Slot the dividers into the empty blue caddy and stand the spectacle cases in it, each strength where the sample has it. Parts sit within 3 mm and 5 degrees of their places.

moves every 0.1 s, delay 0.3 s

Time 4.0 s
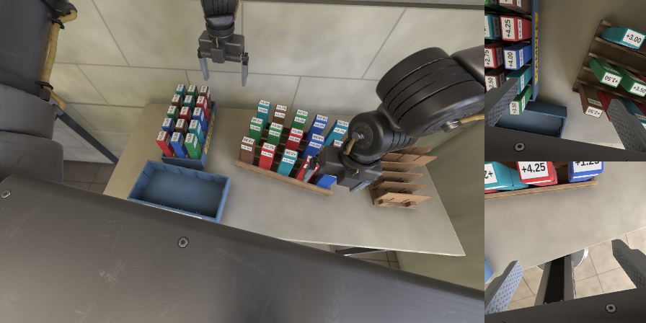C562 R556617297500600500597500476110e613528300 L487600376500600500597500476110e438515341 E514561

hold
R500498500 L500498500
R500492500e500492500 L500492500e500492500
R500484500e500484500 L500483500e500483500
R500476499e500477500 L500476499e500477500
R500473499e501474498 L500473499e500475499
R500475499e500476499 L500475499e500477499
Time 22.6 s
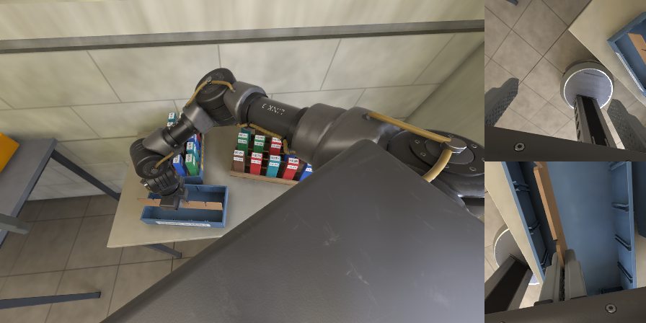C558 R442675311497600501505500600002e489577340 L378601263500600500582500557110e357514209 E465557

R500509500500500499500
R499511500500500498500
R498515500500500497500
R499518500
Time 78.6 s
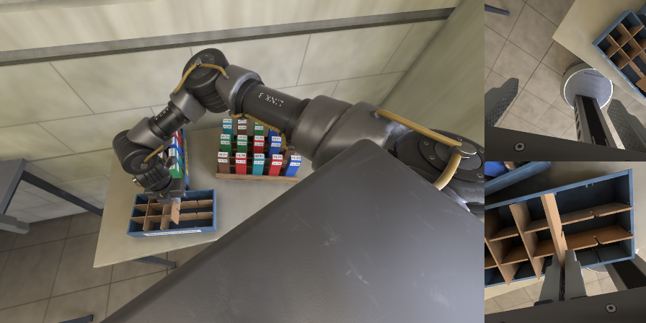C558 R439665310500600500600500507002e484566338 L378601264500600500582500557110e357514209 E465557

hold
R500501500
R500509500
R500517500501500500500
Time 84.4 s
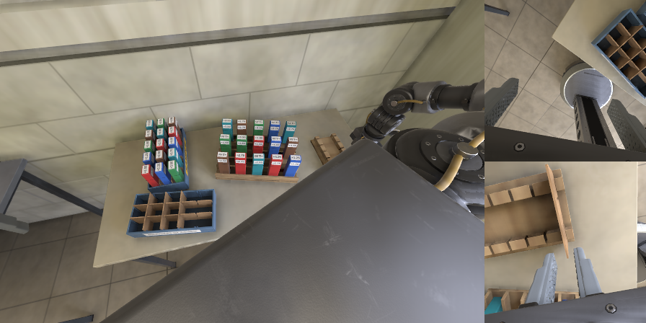C558 R619668358500600500521500402022e634554318 L378601264500600500582500557110e357514209 E465557

hold
hold
hold
R499509499500500501500
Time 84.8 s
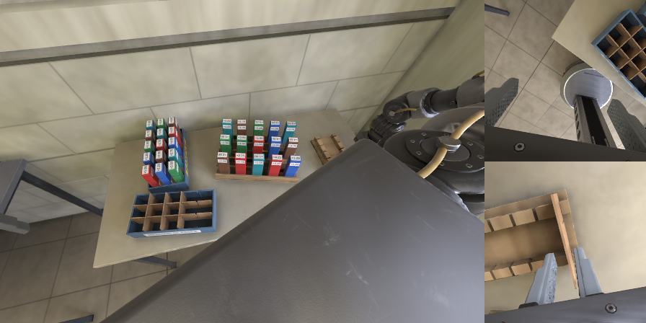C558 R623674359500600500521500402022e632555322 L378601263500600500582500557110e357514209 E465557

R499520500
R499527500
R499530500
R500525499
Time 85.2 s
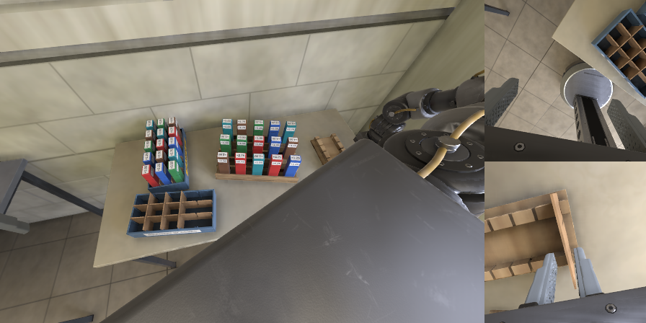C558 R623676359500600500521500402022e630556325 L378601264500600500582500557110e357514209 E465557

R500517499
R500509499
R500503500500500500500
hold
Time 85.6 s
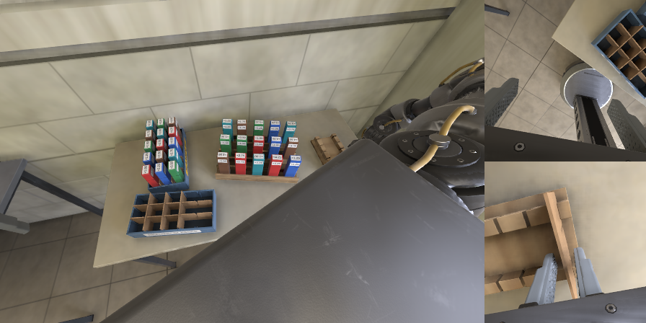C558 R623688359500600500521500402022e624561332 L378601263500600500582500557110e357514209 E465557

R500499500500500500478
hold
hold
hold
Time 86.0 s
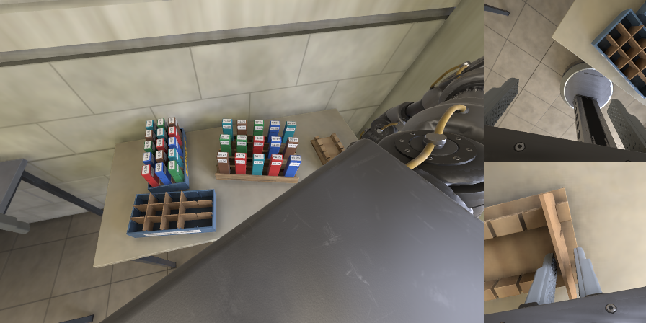C558 R623689359500600500521500402022e623562333 L378601263500600500582500557110e357514209 E465557

R500500500
hold
hold
R500488500
R499475499
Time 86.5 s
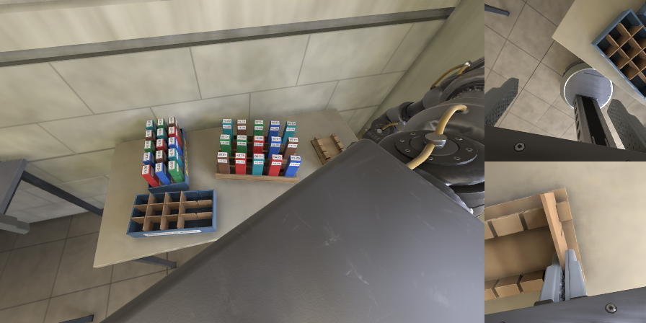C558 R623689359500600500521500402002e623562333 L378601263500600500582500557110e357514209 E465557

R496459498
R491447497e523476468 Le500500500
R478446493500498500500
R463451488499496500500
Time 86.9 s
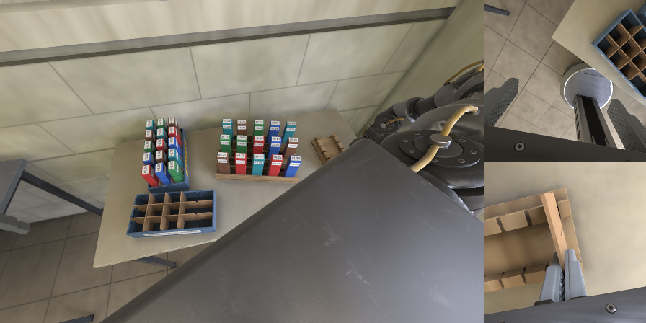C558 R622679359500600500521500402002e629557325 L378601263500600500582500557110e357514209 E465557

R449460486499492500500
R444469485499489500500
R441476483499486500500
R439481482500484500500
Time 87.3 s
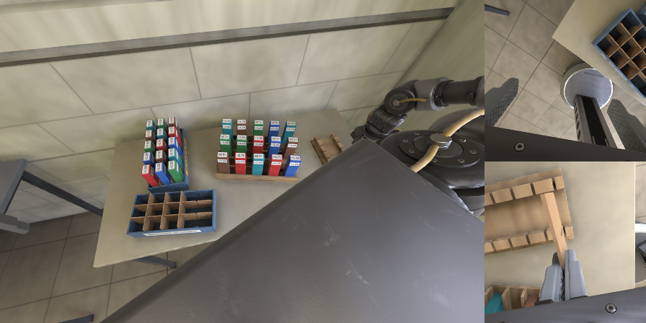C558 R608659355500600500527500404002e635550317 L378601264500600500582500557110e357514209 E465557

R437485482500482500500
R437487482499482500500
R437489481499483500500
R437491481499483500500e456517550
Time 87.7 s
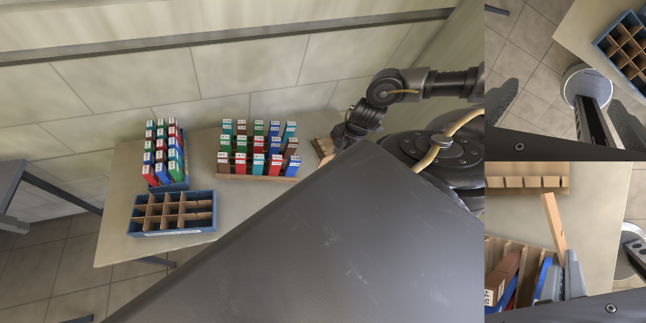C558 R582650348500600501548500412002e630552324 L378601263500600500582500557110e357514209 E465557

R436494482500482500500e445514554
R437495482500482500500e433505555
R437497480499483500500e419494553
R436497481500483500500e408483546
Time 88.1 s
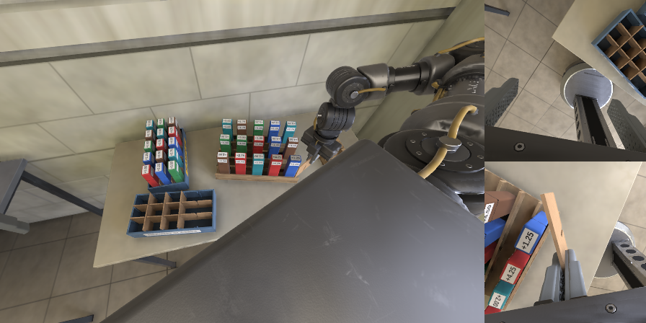C558 R552645339500600500572500430002e612559345 L378601263500600500582500557110e357514209 E465557

R436498481500482500500e400477536 Le500500500
R436500481500482500500e399482524
R438502481500483500500e409494510
R436502481499483501500e418499502
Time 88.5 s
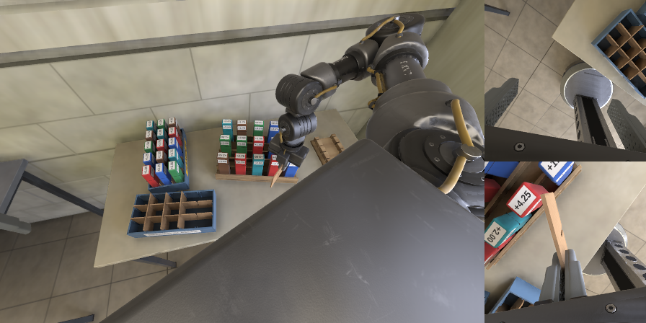C558 R528646332500600500585500448002e573555365 L378602264500600500582500557110e356515209 E465557

R437506481499482501500
R439507482500482500500
R437509481500482500500
R437513481500483501500
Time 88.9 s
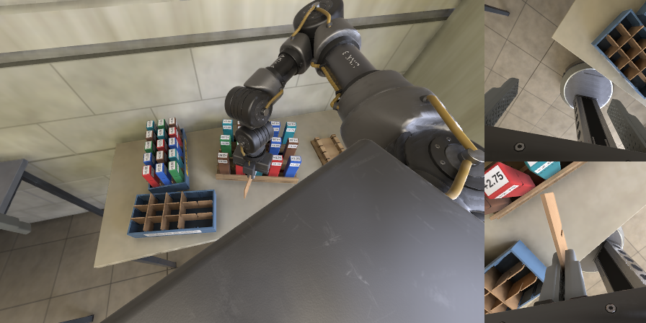C558 R502646324501600500596499472002e536552366 L378601263500600500582500557110e357514209 E465557

R439516482500484501500e445512476
R440519482500486501500
R447525484500490501500
R456530487500495501500
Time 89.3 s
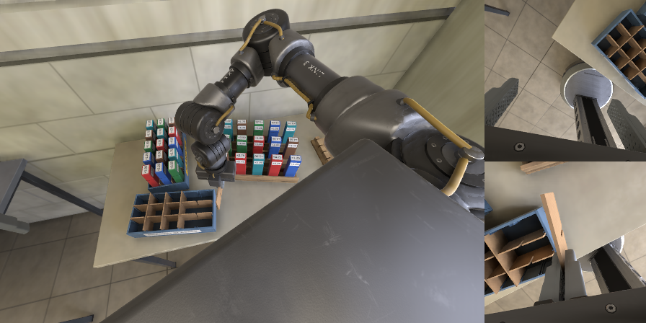C558 R475652316501600500600499497002e510557358 L378601263500600500582500557110e357514209 E465557

R472528492500498501500
R487523497
R497514501
hold
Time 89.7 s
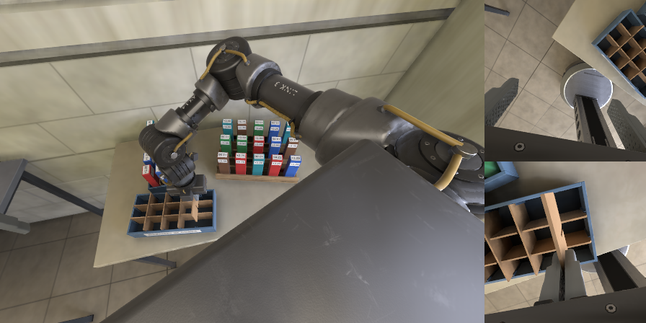C558 R455664310501600500600499507002e494566348 L378602264500600500582500557110e357514209 E465557

R501500501
hold
R499501500
R499508500
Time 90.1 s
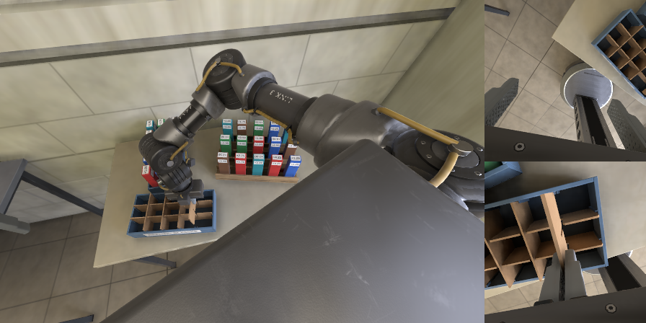C558 R455667310500600500600500507002e494569347 L378601263500600500582500557110e357514209 E465557

R500516499
R501519500
R501519500
R501521500
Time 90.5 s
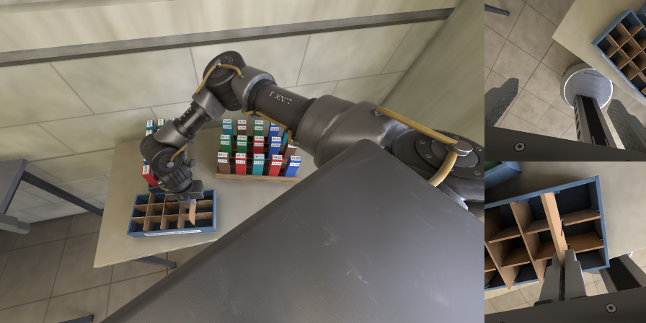C558 R454670310500600500600500507002e494571346 L378601263500600500582500557110e357514209 E465557

R500524499
R500530500
R500533500
R500528499
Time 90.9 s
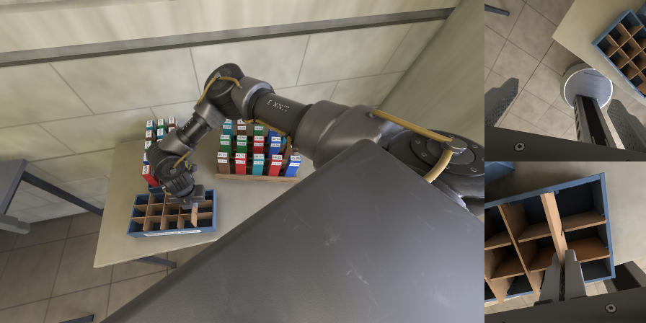C558 R454679310500600500600500507002e493577344 L378601264500600500582500557110e357514209 E465557

R500520499
R500511500
hold
hold
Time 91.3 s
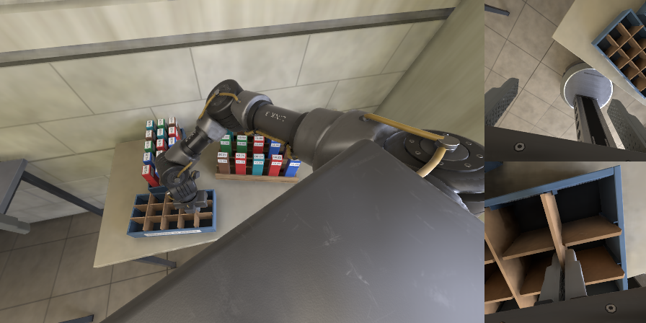C558 R454689310500600500600500507002e494584341 L378601263500600500582500557110e357514209 E465557

hold
R500502500500500500520
hold
hold
hold
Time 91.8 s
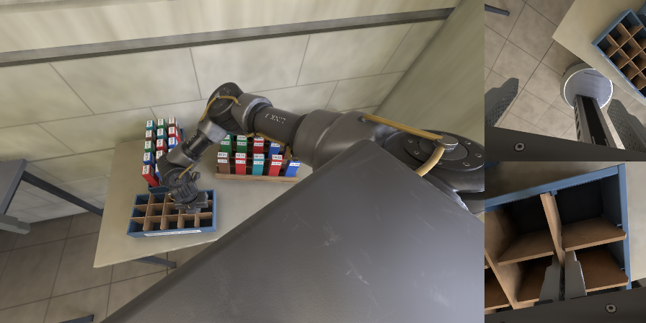C558 R454690310500600500600500507002e494585341 L378601264500600500582500557110e357514209 E465557

R501493500
R501483500
R501472501
R501465502
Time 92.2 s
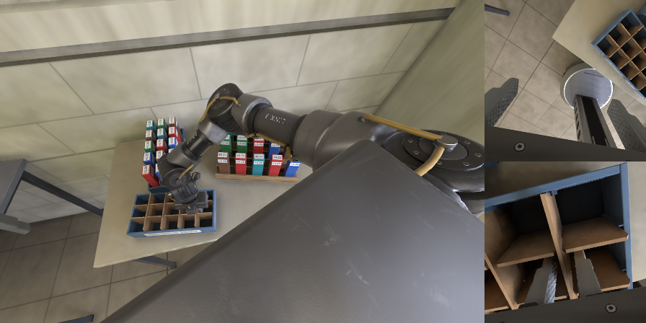C558 R455690310500600500600500507022e494585341 L378601263500600500582500557110e357514209 E465557

R505463509500506500536
R511465522500516499500
R517470532500527499500
R519474536500535500500
